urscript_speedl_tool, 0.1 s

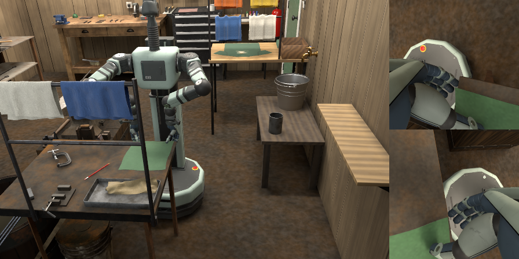R -396 1010 1746, 26 79 -55, -33 61 72, 44, tips 13 9 105, 18 67 106, 4 66 105, -11 65 102. L -184 1014 1722, -37 79 -49, -48 -61 -63, 60, tips 13 3 105, 17 -70 105, 3 -70 105, -10 -69 102. Base. Camera 1724, -2 47 88, 100 4 0

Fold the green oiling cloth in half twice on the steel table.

speedl(in_tool([-0.009, -0.007, -0.016, 0.00, 0.00, 0.00]), a=5) # right
rq_move(141) # right
set_thumb([0.000, 0.000, 0.000]) # right
set_index([0.000, -0.017, 0.000]) # right
set_middle([0.000, -0.016, 0.000]) # right
set_ring([0.000, 0.000, 0.000]) # right
speedl(in_tool([-0.007, -0.002, -0.005, 0.00, 0.00, 0.00]), a=5) # left
rq_move(89) # left
set_thumb([0.000, -0.029, -0.007]) # left
set_index([0.000, 0.019, 0.000]) # left
set_middle([0.000, 0.009, 0.000]) # left
set_ring([0.000, 0.018, 0.000]) # left
set_base([0.000, 0.000, 0.00])
